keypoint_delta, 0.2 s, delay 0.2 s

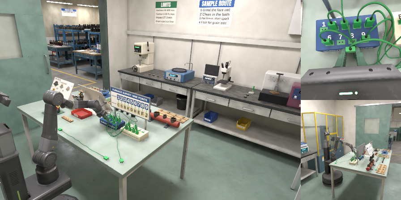R -381 844 1648, 35 82 45, 79 0 -61, 24. Base. Camera 948, 1 36 93, 100 -4 0

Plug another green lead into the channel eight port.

R501514517519499486481499515
